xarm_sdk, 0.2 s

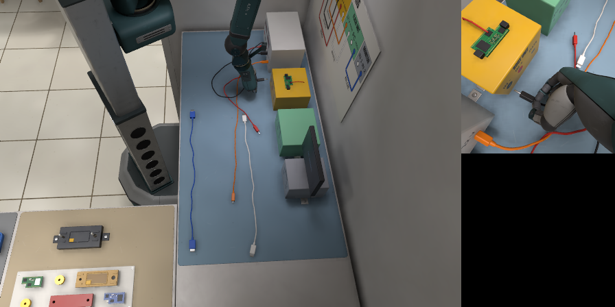R 388 -193 34, 55 35 -76, -35 -73 -59, 0, tips 18 37 107, 19 52 108, 7 45 62. Base. Camera -171 -873 1076, 26 39 -88, 85 -53 1
arm.set_servo_cartesian([388.3, -192.6, 34.1, -142.2, -16.1, -38.2])
arm.set_gripper_position(0)
arm.move_thumb(17.8, 37.3, 106.7)
arm.move_index(19.1, 52.1, 108.0)
arm.move_middle(6.7, 44.8, 62.2)
base.move(0.0, 0.0, 0.0)

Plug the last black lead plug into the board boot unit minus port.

arm.set_servo_cartesian([396.0, -196.8, 34.1, -141.6, -15.5, -40.8])
arm.move_thumb(18.7, 45.9, 102.2)
arm.move_index(20.9, 44.3, 103.4)
arm.move_middle(6.7, 44.0, 62.7)
